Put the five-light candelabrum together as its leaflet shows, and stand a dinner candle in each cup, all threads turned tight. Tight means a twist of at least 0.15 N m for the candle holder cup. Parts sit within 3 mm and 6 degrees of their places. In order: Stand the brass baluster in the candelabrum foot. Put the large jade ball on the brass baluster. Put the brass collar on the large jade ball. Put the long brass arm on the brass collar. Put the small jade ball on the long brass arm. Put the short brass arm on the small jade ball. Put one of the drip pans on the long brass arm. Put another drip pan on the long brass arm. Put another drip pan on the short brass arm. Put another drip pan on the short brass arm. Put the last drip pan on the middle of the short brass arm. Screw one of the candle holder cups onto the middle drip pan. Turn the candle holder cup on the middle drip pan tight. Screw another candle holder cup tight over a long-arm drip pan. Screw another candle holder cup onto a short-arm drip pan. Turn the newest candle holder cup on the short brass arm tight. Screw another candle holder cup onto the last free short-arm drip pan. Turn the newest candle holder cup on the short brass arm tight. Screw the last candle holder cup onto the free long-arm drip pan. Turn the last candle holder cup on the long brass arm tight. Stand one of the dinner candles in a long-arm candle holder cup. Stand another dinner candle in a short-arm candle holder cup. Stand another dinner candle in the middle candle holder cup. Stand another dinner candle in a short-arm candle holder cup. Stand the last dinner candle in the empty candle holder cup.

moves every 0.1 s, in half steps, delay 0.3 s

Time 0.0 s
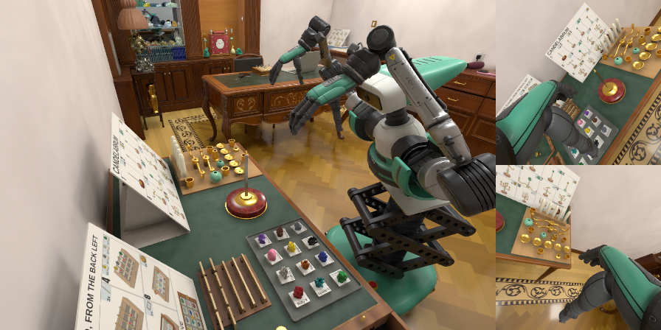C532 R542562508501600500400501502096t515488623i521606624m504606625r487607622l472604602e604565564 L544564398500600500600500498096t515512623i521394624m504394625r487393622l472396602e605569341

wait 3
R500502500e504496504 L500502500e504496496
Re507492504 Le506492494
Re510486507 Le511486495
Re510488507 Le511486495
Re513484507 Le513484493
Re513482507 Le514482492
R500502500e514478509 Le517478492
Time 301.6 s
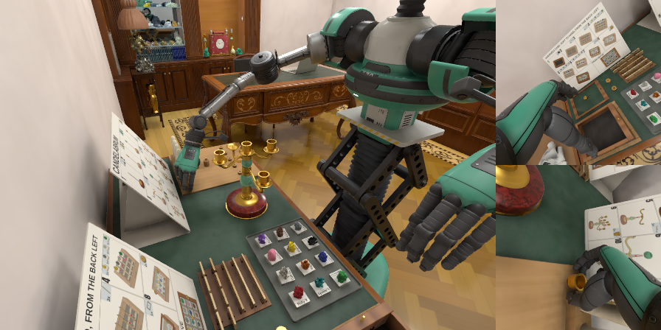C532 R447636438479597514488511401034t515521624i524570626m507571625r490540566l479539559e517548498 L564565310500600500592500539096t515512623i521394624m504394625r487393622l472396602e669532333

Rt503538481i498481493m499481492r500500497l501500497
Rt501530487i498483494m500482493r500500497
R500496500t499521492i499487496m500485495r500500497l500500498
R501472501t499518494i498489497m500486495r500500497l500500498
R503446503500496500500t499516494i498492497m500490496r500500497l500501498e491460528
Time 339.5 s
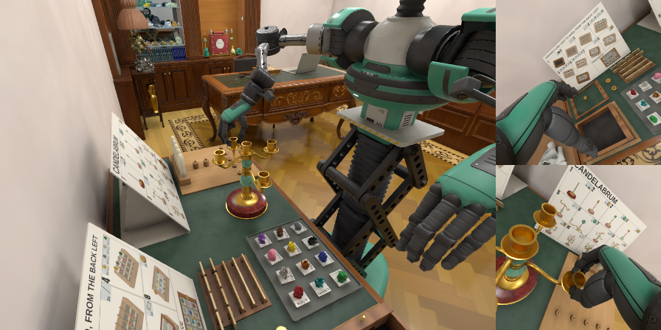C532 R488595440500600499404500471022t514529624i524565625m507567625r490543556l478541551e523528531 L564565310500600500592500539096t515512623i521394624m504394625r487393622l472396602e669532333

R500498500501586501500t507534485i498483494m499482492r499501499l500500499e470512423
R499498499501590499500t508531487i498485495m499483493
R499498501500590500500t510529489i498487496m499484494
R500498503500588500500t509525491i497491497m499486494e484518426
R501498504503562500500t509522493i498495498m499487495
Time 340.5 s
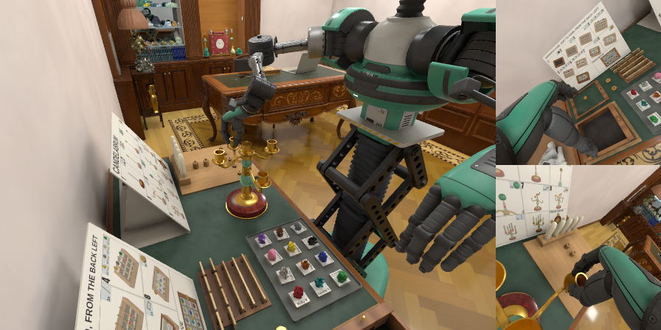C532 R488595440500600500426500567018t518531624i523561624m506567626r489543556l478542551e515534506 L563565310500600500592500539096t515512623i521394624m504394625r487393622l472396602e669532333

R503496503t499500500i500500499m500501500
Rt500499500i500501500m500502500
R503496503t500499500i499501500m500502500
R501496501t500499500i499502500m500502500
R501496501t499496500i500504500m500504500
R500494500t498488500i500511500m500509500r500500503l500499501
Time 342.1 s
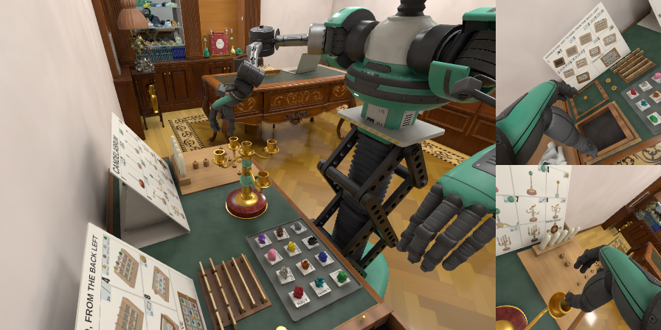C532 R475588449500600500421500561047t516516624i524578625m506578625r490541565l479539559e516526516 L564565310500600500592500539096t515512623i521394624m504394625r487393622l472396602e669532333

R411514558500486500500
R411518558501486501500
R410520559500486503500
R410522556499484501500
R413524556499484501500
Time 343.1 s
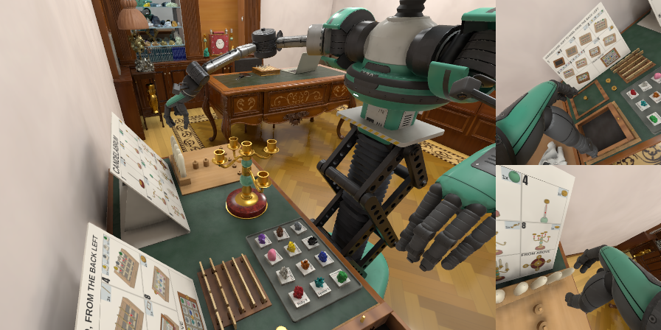C532 R430597478501600501408501538047t516516624i524578625m506578625r490540566l479539560e518531520 L564565310500600500592500539096t515512623i521394624m504394625r487393622l472396602e669532333

R500514500
hold
hold
hold
hold
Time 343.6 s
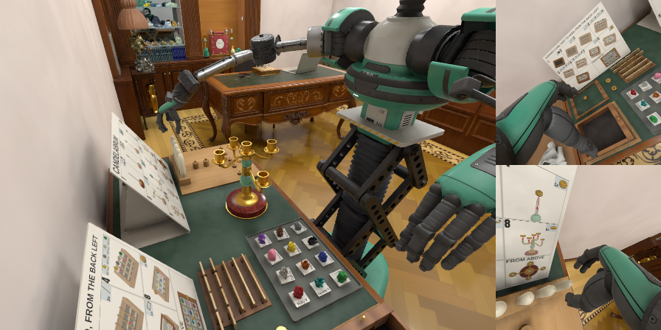C532 R424603482500600500407500535047t516516624i524578625m506578625r490540566l479539560e517534518 L564565310500600500592500539096t515512623i521394624m504394625r487393622l472396602e669532333

R500516503t499504500i500496500m500496500
R500534503t499505500e499508490
R500546503i500496500m500496500
R499544501t500503500i500499500m500499500
R501540501t501515497i499493499m500493498r500500498l500500498
R501530501t501500500i500501500m500500501r500501500l501500500
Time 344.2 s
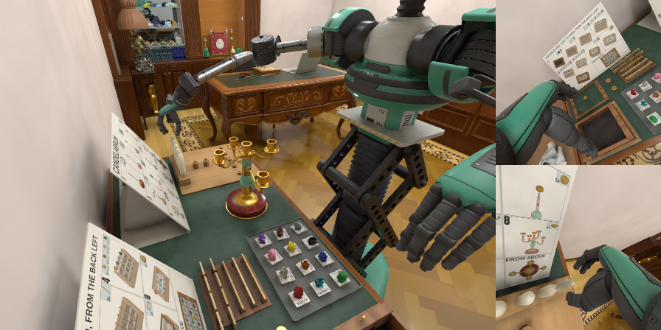C532 R424608483500600500406500535040t515519624i524574625m506574625r490540566l479539560e517535516 L564565310500600500592500539096t515512623i521394624m504394625r487393622l472396602e669532333

R500518500t501510498i500495500m500495499r500500499l500500499
Rt500494501i501501501m500502501r500500501l500500501
Rt499495501
hold
Rt500501500i500498500m500498500
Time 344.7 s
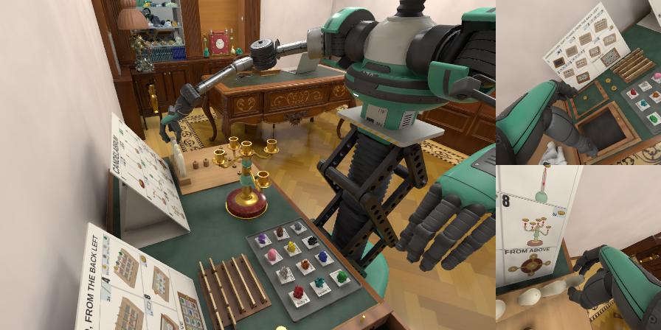C532 R424616483500600500407500536026t516528623i524570625m506570624r490540565l479539559e517539514 L564565310500600500592500539096t515512623i521394624m504394625r487393622l472396602e669532333

Rt500509500i500492500m500492500
Rt500512500i500488500m500489500
Rt500511500i500489500m500489500
Rt500503499i499498499m500499499
Rt501507497i499498498m500498498r500500498l501501498
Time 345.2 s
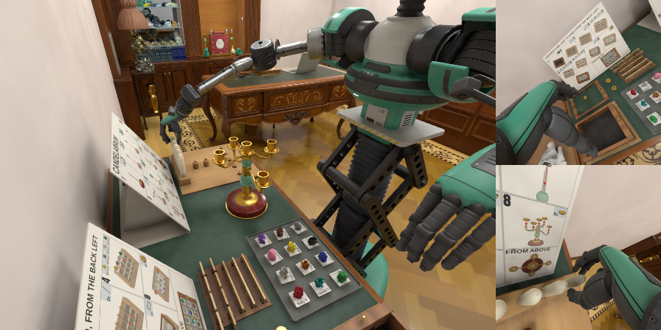C532 R424616483500600500407500536023t515528624i524566625m506567625r490540566l478539560e517539514 L564565310500600500592500539096t515512623i521394624m504394625r487393622l472396602e669532333

Rt501512496i499497498m500496498r500500497
Rt501510497l501500497
R500494500i499495499r500500497l501500498
R500468500i499494499m500494498r500500497l500500498
R500438500r500500497l500500498
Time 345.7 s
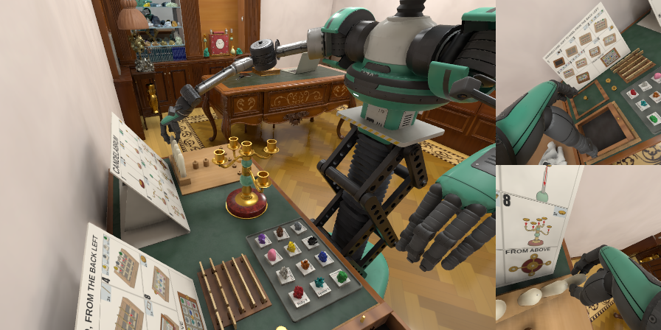C532 R424616483500600500407500536014t515533624i524562625m506563625r490540564l479540558e517539514 L564565310500600500592500539096t515512623i521394624m504394625r487393622l472396602e669532333

R500406500r500500497l500500498
R503388497e501450527
R513384485t500510497r500501497l500501498e502448526
R529392469501498499500e504454521
R549416447501496499500e505468517
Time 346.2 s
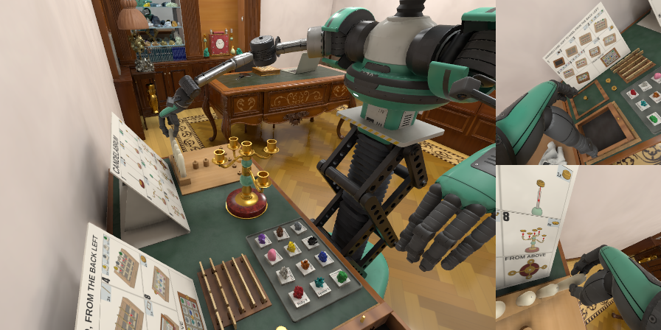C532 R424602483500600500407500536014t515533624i524561625m506562625r490540560l479540554e518532519 L564565310500600500592500539096t515512623i521394624m504394625r487393622l472396602e669532333

R563432430500494500500t501510497r500501499l500501498e504474513
R574452421500494500500e500480503
R576460418501494499500
R579462415500494497500r499501499
R581466414500494497500
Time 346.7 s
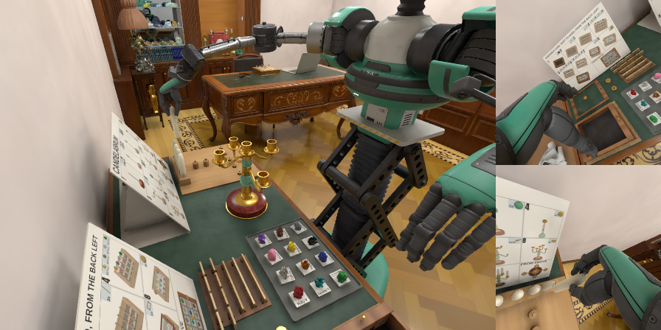C532 R434579471499600500405499533014t515533624i524561625m506562625r490541557l478541552e519523523 L564565310500600500592500539096t515512623i521394624m504394625r487393622l472396602e669532333

R579468412499494499500e491484473
R579470412499494499500
R579472412500492500500
R579476412501492499500
R579480412500492497500e487488440
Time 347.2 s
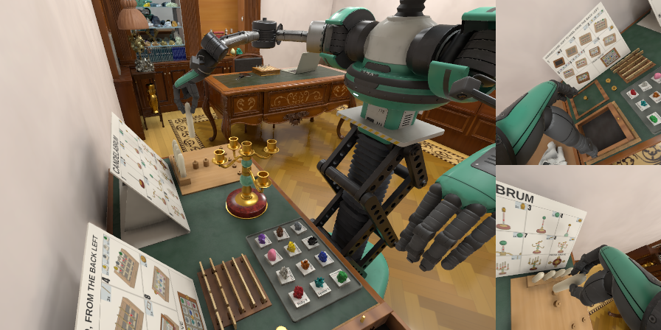C532 R454570450500600500404500528014t515533624i524561625m506562625r490542556l478541551e517520518 L564565310500600500592500539096t515512623i521394624m504394625r487393622l472396602e669532333

R581482411500494497500e490484440
R579484412500494500500
R581488411500492500500
R579488412
R578488411499494499500e501492418
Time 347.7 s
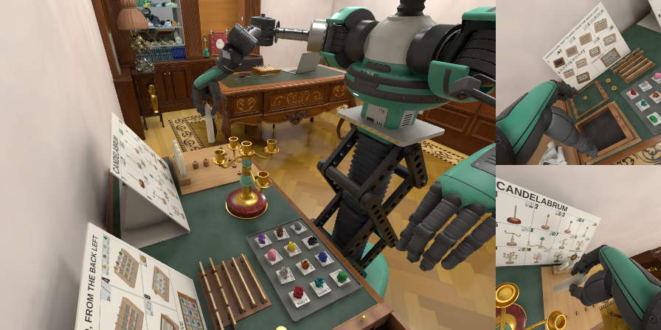C532 R474565427501600501402500522014t515533624i524561625m506562625r490542556l478541551e514517504 L564565310500600500592500539096t515512623i521394624m504394625r487393622l472396602e669531333

R578490411499494499500e507486415
R579490409500494500500
R579490412500494500500
R575494416499494499500e524480416
R559496435499494499500e524472435
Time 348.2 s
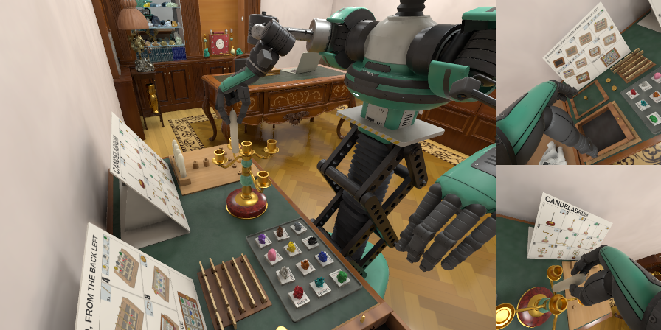C532 R495562404501600501401501516014t515533624i524561625m506562625r490542556l478541551e515515483 L564565310500600500592500539096t515512623i521394624m504394625r487393622l472396602e669531333

R540496453500496500500
R520496478
R507498493
hold
hold
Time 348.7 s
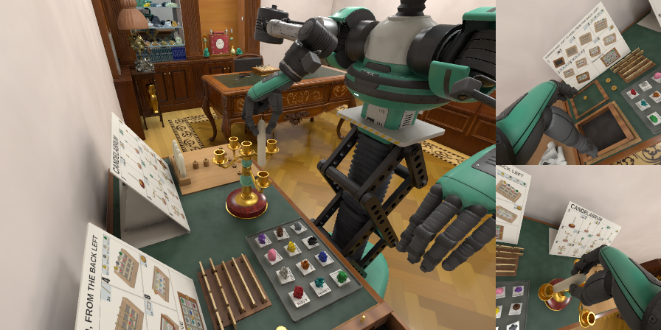C532 R510561387501600501401501512014t515533624i524561625m506562625r490542556l478541551e520511467 L564565310500600500592500539096t515512623i521394624m504394625r487393622l472396602e669531333

R503514503501500504500
R506528503500500508500
R504532501
R500526500500500503500
R500522500
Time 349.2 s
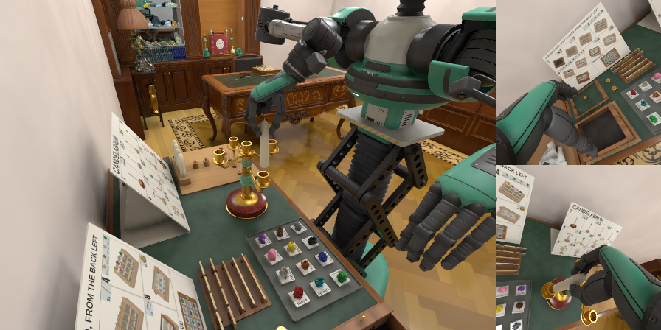C532 R510563387499600502401499512014t515533624i524561625m506562625r490542556l478541551e520513467 L564565310500600500592500539096t515512623i521394624m504394625r487393622l472396602e669531333

R500522500
R500526500
R501530501
R501520501
R500508500
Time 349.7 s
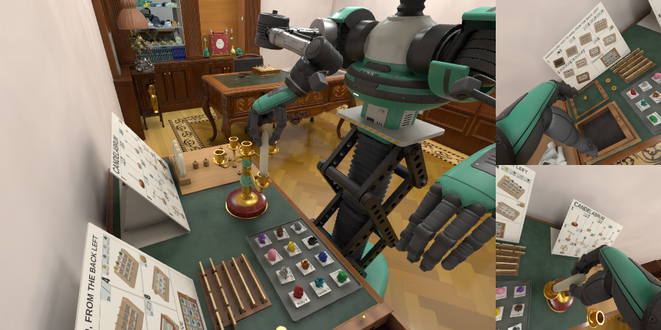C532 R510569387497600501401497512014t515533624i524561625m506562625r490542556l478541551e520516466 L564565310500600500592500539096t515512623i521394624m504394625r487393622l472396602e669531333

R500500500
hold
Rt501507498i499497499m500496498r500501500
Rt500502500i500499500m500498500r500501500
R500498500t500499500i500501500m500501500r500499500
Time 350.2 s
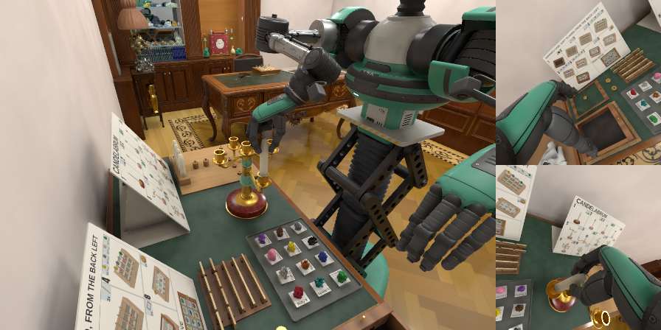C532 R510573387497600501401497512014t515533624i524561625m506562625r490543556l478541551e519517466 L564565310500600500592500539096t515512623i521394624m504394625r487393622l472396602e669531333

R500496500t500499500i500501500m500501500r500499500
R500490500t500498500i500502500m500502500
R500468500t500498500i500503500m500503500e501480501
R498452507t500495500i500507500m500506500r500500501l500499501e500468508
R484458535t500493500i500508500m500507500r500498503l501498503e488478537
R468478564t500494500r500499506l501498505e478488566
R452496585t500496500
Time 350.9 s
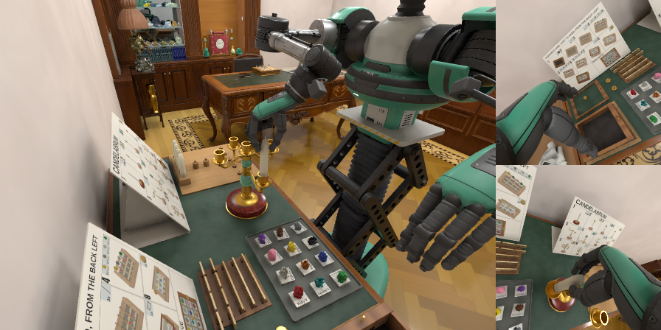C532 R510569387497600501401497512020t515529624i524564625m506565625r490542556l478541551e520514467 L564565310500600500592500539096t515512623i521394624m504394625r487393622l472396602e669532333

R446510597r500500503
R443516599501502499500r500500502l500500502
R443518597r500500502e491506597
R442520592r500500502l500500502e498506596 Le500500500
R439522589499500499500r500500502e504510593
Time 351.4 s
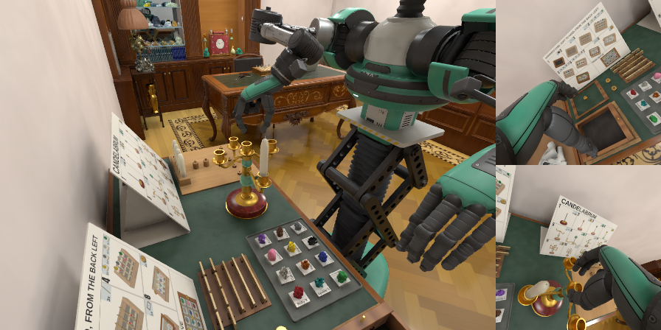C532 R501566405497600501401497512034t515522624i524571625m506572625r490540562l479539556e514514489 L564565310500600500592500539096t515512623i521394624m504394625r487393622l472396602e669532333

R435530588500502497500r500500502l501500502e508516589
R431528584e513512579
R428532581e516512571
R427536577e516520563
R422534572e516514551
